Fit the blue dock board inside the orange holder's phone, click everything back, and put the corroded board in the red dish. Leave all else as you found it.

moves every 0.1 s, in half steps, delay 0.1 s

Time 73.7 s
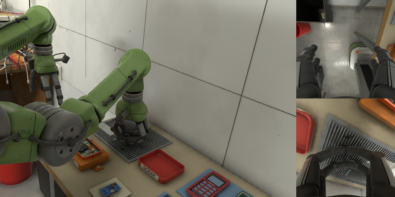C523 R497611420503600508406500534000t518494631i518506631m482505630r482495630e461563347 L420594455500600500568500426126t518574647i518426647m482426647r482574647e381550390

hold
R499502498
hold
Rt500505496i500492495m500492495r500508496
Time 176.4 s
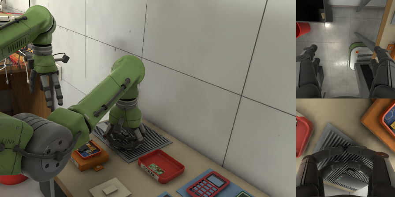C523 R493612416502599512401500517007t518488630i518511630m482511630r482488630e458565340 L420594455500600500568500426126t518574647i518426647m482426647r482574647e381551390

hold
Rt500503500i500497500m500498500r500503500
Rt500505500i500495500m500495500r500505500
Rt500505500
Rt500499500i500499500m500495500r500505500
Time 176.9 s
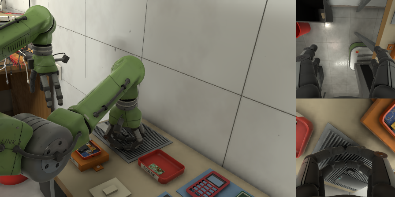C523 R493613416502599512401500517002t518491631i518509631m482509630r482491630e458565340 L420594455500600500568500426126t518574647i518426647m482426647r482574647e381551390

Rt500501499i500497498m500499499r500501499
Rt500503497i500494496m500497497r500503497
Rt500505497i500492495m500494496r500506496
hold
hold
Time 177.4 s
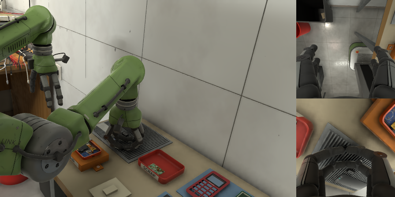C523 R493613416502599512401500517002t518491631i518509631m482506629r482494629e458565340 L420594455500600500568500426126t518574647i518426647m482426647r482574647e381551390

hold
hold
hold
R499496498
R499494498
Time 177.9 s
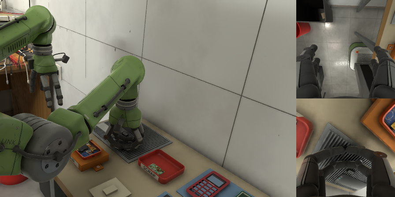C523 R493613416502599512401500517002t518491631i518509631m482506629r482494629e458565340 L420594455500600500568500426126t518574647i518426647m482426647r482574647e381551390

R499492498
R499488498
R499482498
R499476498
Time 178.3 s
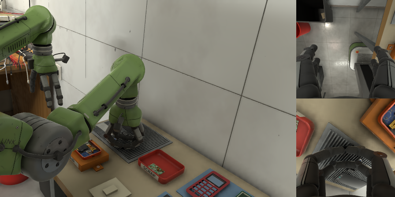C523 R493611416502599512401500517002t518491631i518509631m482506629r482494629e458565340 L420594455500600500568500426126t518574647i518426647m482426647r482574647e381551390

R499474498
R499474498
R499484498
hold
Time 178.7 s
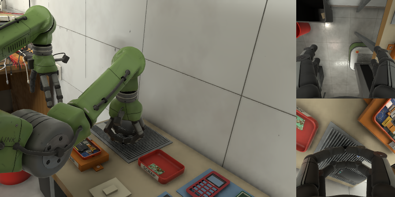C523 R493606416502599512401500517002t518491631i518509631m482506629r482494629e458563341 L420594455500600500568500426126t518574647i518426647m482426647r482574647e381551390

hold
R483492489500480500500
R464486477500460500500
R442482461500436500500
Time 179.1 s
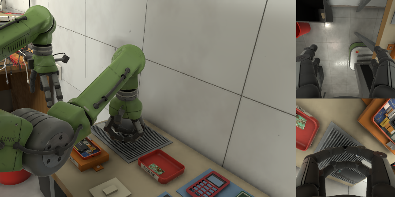C523 R492605415502599512401500512002t518491631i518509631m482506629r482494629e458563341 L420594455500600500568500426126t518574647i518426647m482426647r482574647e381551390

R428482451500420500500
R416488442500412500500
R416498441498414501500
R439516453498438501500
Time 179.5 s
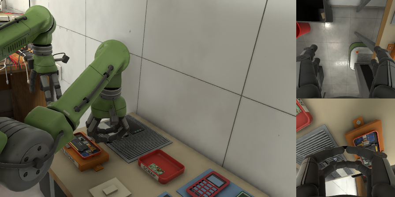C523 R478602406496599512408501460002t518491631i518509631m482506629r482494629e451563331 L420594454500600500568500426126t518574647i518426647m482426647r482574647e381551390

R465532472498464501500
R483528487499484503500
hold
R499500498500500500500
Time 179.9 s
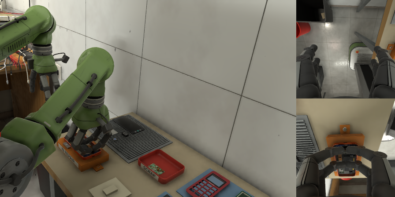C523 R469606399493599509425501434002t518491631i518509631m482506629r482494629e447565324 L420594454500600500568500426126t518574647i518426647m482426647r482574647e381551391

hold
hold
R499502498
R499504498
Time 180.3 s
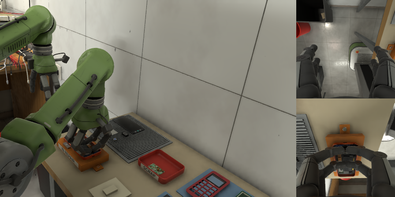C523 R468606399492599509426500433002t518491631i518509631m482506629r482494629e447565324 L420594454500600500568500426126t518574647i518426647m482426647r482574647e381551391

R499506498
R500504500
R500504500
R499506498
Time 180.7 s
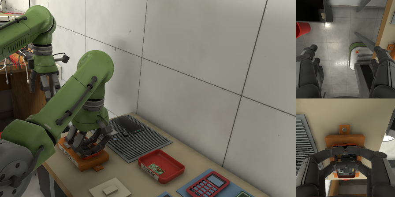C523 R468608399492599509426500433002t518491631i518509631m482506629r482494629e447565324 L420594455500600500568500426126t518574647i518426647m482426647r482574647e381551391

R499506498
R499508498
R499510498
R499510498
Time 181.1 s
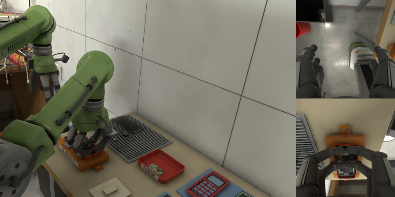C523 R468608399492599509426501433002t518491630i518509630m482506629r482494629e447566324 L420594454500600500568500426126t518574647i518426647m482426647r482574647e381551391

hold
hold
R499512496
R499514496
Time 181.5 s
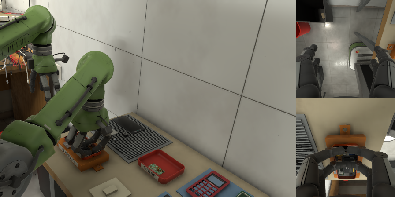C523 R469608400493599509426501433002t518491630i518510630m482506629r482494629e447566324 L420594454500600500568500426126t518574647i518426647m482426647r482574647e381551391

hold
hold
R499506498
R499500498
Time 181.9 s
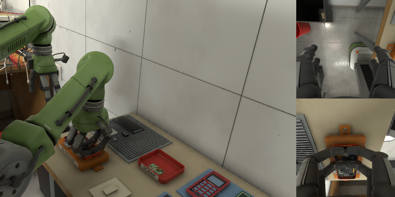C523 R468608399493599509425500433002t518491630i518510630m482506629r482494629e447566324 L420594454500600500568500426126t518574647i518426647m482426647r482574647e381551391

R499498498
R499496498t500504499i500493498m500496498r500504498
R499496498t500501499i500498499m500499499r500501499
R499496498t500499499i500501499m500501500r500499500
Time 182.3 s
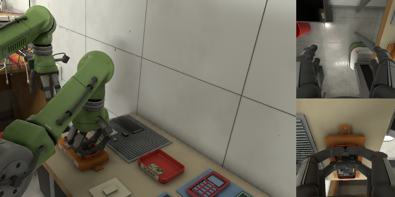C523 R468608399492599509426500433002t518491631i518509631m482506629r482494629e447566324 L420594455500600500568500426126t518574647i518426647m482426647r482574647e381551391

R499496498t500498499i500502499m500501500r500499500
Ri500503500m500502500r500498500
Ri500501500m500503500r500497500
Rm500503500r500497500
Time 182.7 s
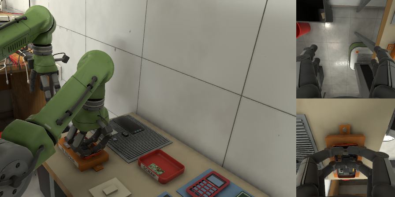C523 R468608399492599509426500433006t518489630i518511630m482508630r482492630e447565324 L420594455500600500568500426126t518574647i518426647m482426647r482574647e381551391

Rt500500501m500503501r500497501
hold
hold
R499496498
R499492498
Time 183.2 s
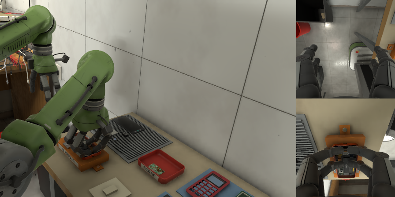C523 R468608399492599509426500433006t518489631i518511630m482511630r482489630e447565324 L420594455500600500568500426126t518574647i518426647m482426647r482574647e381551391

R499484498
R499478498
R499472498
R499472498
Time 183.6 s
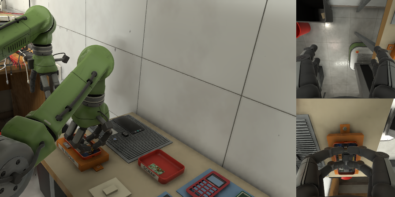C523 R469604399492599509426500433006t518489631i518511630m482511630r482489630e448564324 L420594455500600500568500426126t518574647i518426647m482426647r482574647e381551391

R499482498
R499492498
hold
hold
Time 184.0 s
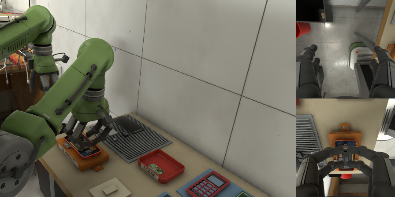C523 R468601399492599509426500433006t518489631i518511630m482511630r482489630e448563325 L420594455500600500568500426126t518574647i518426647m482426647r482574647e381551391

Rt500499501i500501501
Rt500492507i500507507m500507507r500493507
Rt500474515i500526516m500526516r500474516
Rt501455516i500543517m500543517r500457517
Rt501449508i500549509m500549509r500450509
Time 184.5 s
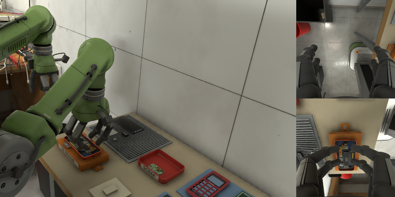C523 R468601399492599509426500433038t518472643i518526643m482526643r482474643e448562325 L420594455500600500568500426126t518574647i518426647m482426647r482574647e381551391

Rt500464501i500537501m500537501r500463501
Rt500481497i500523497m500523497r500477497
Ri500510498r500490498
hold
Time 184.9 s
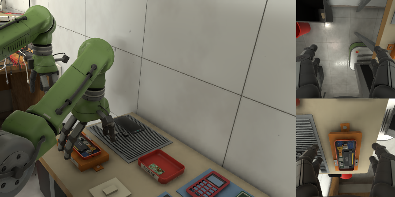C523 R468601399492599509426500433126t518427647i518572647m482572647r482428647e448562325 L420594455500600500568500426126t518574647i518426647m482426647r482574647e381551391

hold
hold
R503500509501492502500t500506500i500497500m500497500r500503500
R509500518501482502500i500495500m500495500r500505500
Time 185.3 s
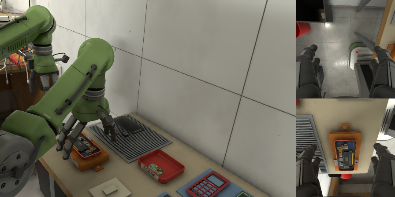C523 R469601400492599509426500433126t518426646i518573647m482574646r482426647e448562325 L420594454500600500568500426126t518574647i518426647m482426647r482574647e381551391

R510498524501478502500t500506500i500495500m500495500
R511498526501480502500t500504500i500496500m500495500r500504500
R511498526501480502500i500496500m500495500r500504500
R512498523503480501500t500502500i500496500m500495500r500504500
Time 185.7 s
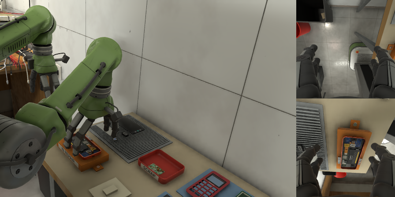C523 R471601405489599508437499423117t518434646i518567647m482567647r482432647e450560330 L420594455500600500568500426126t518574647i518426647m482426647r482574647e381551391

R512498523503480501500t500502500i500496500m500496500r500504500
R510498524501480502500t500503500i500496500m500496500r500504500
R510498524501480502500t500503500i500496500m500496500r500504500
R512498523503480501500t500503500i500496500m500496500r500504500
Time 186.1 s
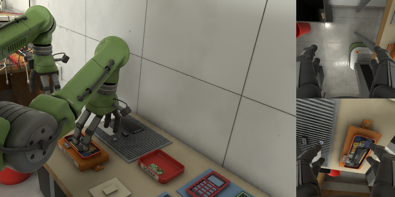C523 R473601410487599506448498415109t518437647i518562647m482562647r482437647e453558336 L420594454500600500568500426126t518574647i518426647m482426647r482574647e381551390

R512498523503480501500t500503500i500496500m500495500r500504500
R512498523501480502500t500503500i500496500m500495500r500504500
R512498523501480502500t500503500i500496500m500495500r500504500
R512498523501482502500t500503500i500496500m500495500r500504500
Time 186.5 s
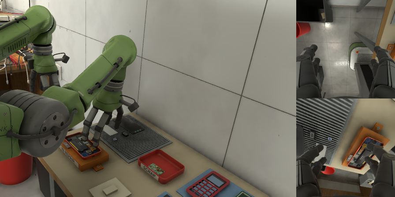C523 R476601415484599505461498408101t518441647i518558647m482556647r482442647e456555343 L420594455500600500568500426126t518574647i518426647m482426647r482574647e381551390

R512498523503482501500t500503500i500496500m500495500r500504500
R512498523503480501500t500504500i500496500m500495500r500504500
R512498523501480504500t500504500i500496500m500495500r500504500
R512498521501482502500t500504500i500496500m500495500r500504500
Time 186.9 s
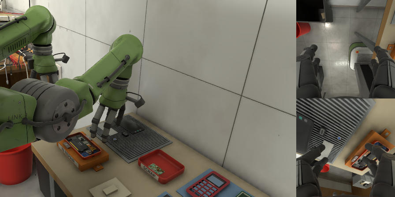C523 R478601421482598502476498403091t518445647i518552647m482550647r482447647e459552349 L420594455500600500568500426126t518574647i518426647m482426647r482574647e381551390

R507498513503488501500t500503500i500496500m500495500r500504500
R501498504t500504500i500496500m500495500r500504500
Rt500504500i500496500m500495500r500504500
Rt500504500i500495500m500495500r500504500
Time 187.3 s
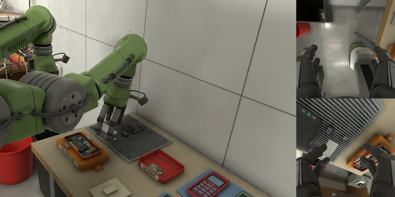C523 R480601424481598502484498401082t518450647i518548647m482544647r482451647e461549352 L420594455500600500568500426126t518574647i518426647m482426647r482574647e381551390

Rt500504500i500495500m500495500r500504500
Rt500504500i500495500m500495500r500505500
Rt500503500i500495500m500495500r500505500
Rt500504500i500495500m500495500r500505500
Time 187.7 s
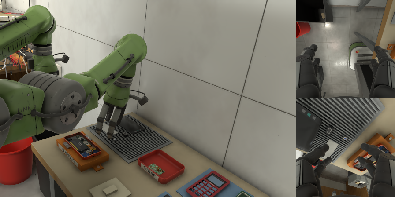C523 R480601424481598502483498401071t518455647i518542647m482539647r482456647e461549352 L420594455500600500568500426126t518574647i518426647m482426647r482574647e381551390

Rt500505500i500495500m500495500r500505500
Rt500505500i500495500m500495500r500505500
Rt500505500i500495500m500495500r500505500
Rt500505500i500495500m500495500r500505500
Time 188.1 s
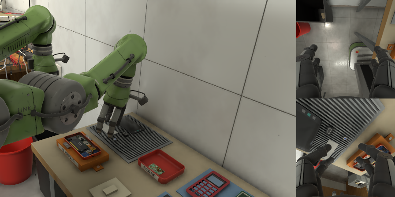C523 R480601424481598502483499401060t518460647i518537647m482533647r482462647e461549352 L420594455500600500568500426126t518574647i518426647m482426647r482574647e381551390

Rt500505500i500495500m500495500r500505500
Rt500505500i500495500m500495500r500505500
Rt500505500i500495500m500495500r500505500
Rt500505500i500494500m500495500r500505500
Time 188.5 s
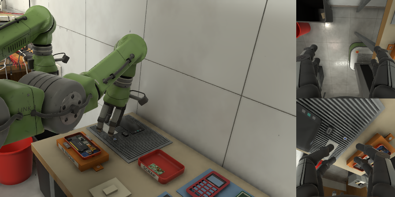C523 R480601424481598502483498401048t518467647i518531647m482527647r482467647e461549352 L420594455500600500568500426126t518574647i518426647m482426647r482574647e381551390

Rt500505500i500494500m500495500r500506500
Rt500505500i500494500m500495500r500506500
Rt500505500i500494500m500495500r500506500
Rt500505500i500494500m500495500r500506500
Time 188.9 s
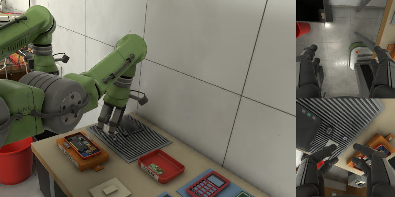C523 R480601424481598502483498401035t518473647i518524647m482521647r482474647e461549352 L420594455500600500568500426126t518574647i518426647m482426647r482574647e381551390

Rt500505500i500494500m500495500r500506500
Rt500505500i500494500m500495500r500506500
Rt500505500i500494500m500495500r500506500
Rt500505500i500494500m500495500r500506500
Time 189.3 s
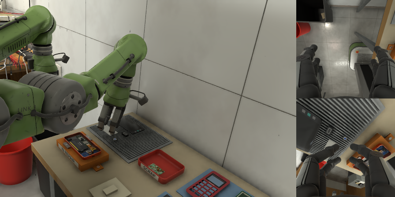C523 R480601424481598502483498401022t518479647i518517647m482516647r482481647e461549352 L420594455500600500568500426126t518574647i518426647m482426647r482574647e381551390

Rt500505500i500494500m500495500r500506500
Rt500505500i500495500m500496500r500506500
Rt500505500r500505500
Rt500505500
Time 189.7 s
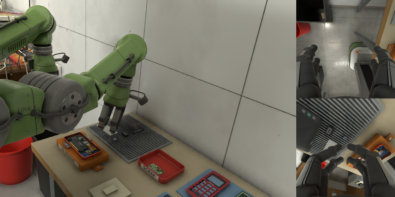C523 R480601424481598502483498401009t518486647i518511647m482510647r482488647e461549352 L420594455500600500568500426126t518574647i518426647m482426647r482574647e381551390

Rt500501500i500497499m500497499r500503499
Rt500504498i500492497m500492497r500508497
Rt500501499i500498499m500499499r500502499
Rt500502501i500502501m500502501r500499501
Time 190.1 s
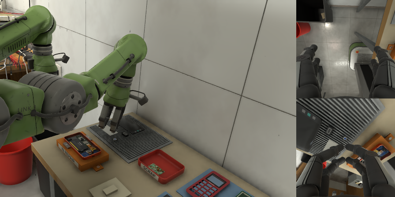C523 R480601424481598502483498401000t518490646i518506645m482506646r482493646e461549352 L420594455500600500568500426126t518574647i518426647m482426647r482574647e381551390

Rt500500501r500498501
hold
Ri500501500r500499500
R499502498
R501520497
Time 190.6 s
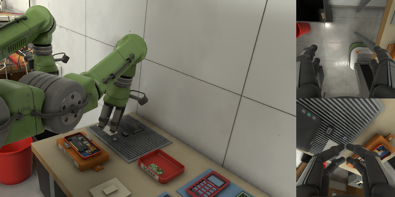C523 R480601424481598502483498401003t518490646i518509647m482509647r482491647e461549352 L420594455500600500568500426126t518574647i518426647m482426647r482574647e381551390

R504536499
R504532499
R501516497
R501508496499500498500
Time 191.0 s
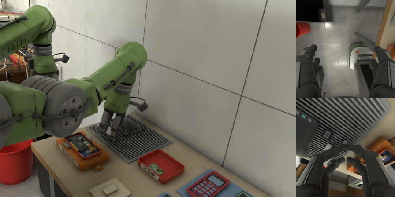C523 R480606424481598502483498401003t518490646i518509647m482509647r482491647e461552352 L420594455500600500568500426126t518574647i518426647m482426647r482574647e381551390

R499504496
hold
hold
Rt500502500i500497500m500497500r500503500
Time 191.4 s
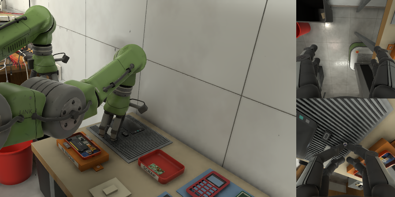C523 R480608424481598501483498401003t518490646i518509647m482509647r482491647e461552352 L420594455500600500568500426126t518574647i518426647m482426647r482574647e381551390

Rt500505500i500495500m500495500r500505500
Rr500505500
Rt500501500i500498499m500498499r500502499
R499500498t500512494i500482490m500481490r500519490
Rt500526484i500463475m500463474r500537475
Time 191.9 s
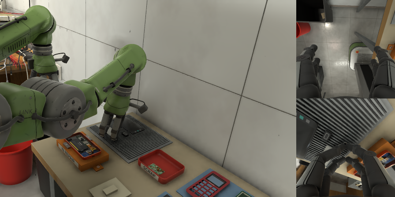C523 R480608424481598501483498401000t518493647i518507647m482507647r482493647e461552352 L420594455500600500568500426126t518574647i518426647m482426647r482574647e381551390

R499502498t500536473i500452457m500452456r500548457
Rr500547457
hold
hold
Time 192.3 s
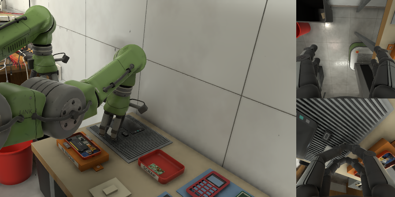C523 R480608424481598501483498401000t518495646i518505646m482504646r482496646e461552352 L420594454500600500568500426126t518574647i518426647m482426647r482574647e381551390

R499498498
R499494498
R501490497
R501486497
R499480498
